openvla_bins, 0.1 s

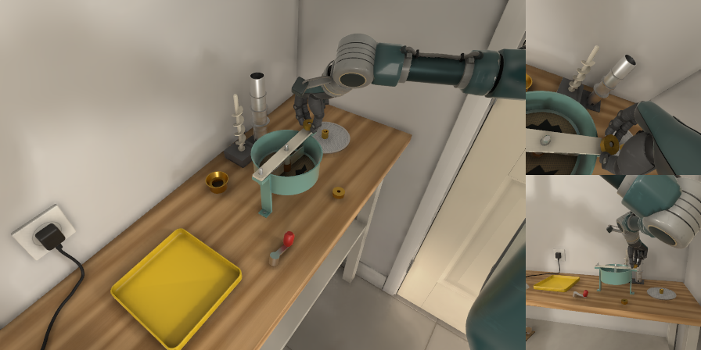R 109 -120 798, 5 70 72, -46 -62 63, 22, tips 17 28 124, 24 65 125, 6 65 125, -10 40 61, -21 40 55. Base. Camera 640, -4 -70 -71

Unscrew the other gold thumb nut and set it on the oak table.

127 128 128 127 105 105 18 128 129 127 128 128 128 128 128 128 128 128 127 128 128 128 128 128 128
